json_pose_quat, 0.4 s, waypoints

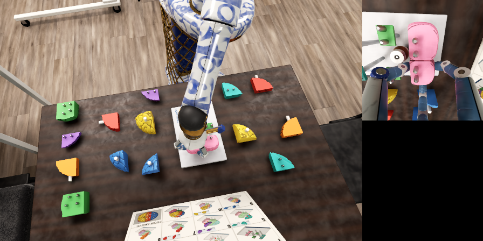R 542 -309 834, 3 1 -100, 72 -69 1, 50, tips 0 -33 146, 29 16 146, -27 16 146. Base. Camera 718 -415 1566, -36 14 -92, 43 90 -3
{"arm": {"position": [0.542, -0.309, 0.834], "rotation": [0.001, -0.920, -0.392, -0.016], "gripper": 0.050, "thumb": [0.000, -0.033, 0.146], "index": [0.029, 0.016, 0.146], "middle": [-0.027, 0.016, 0.146]}, "base": [0.000, 0.000, 0.000]}

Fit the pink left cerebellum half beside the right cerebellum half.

{"arm": {"position": [0.542, -0.309, 0.832], "rotation": [0.001, -0.920, -0.392, -0.017], "gripper": 0.053, "thumb": [0.000, -0.035, 0.146], "index": [0.031, 0.018, 0.146], "middle": [-0.029, 0.017, 0.146]}}
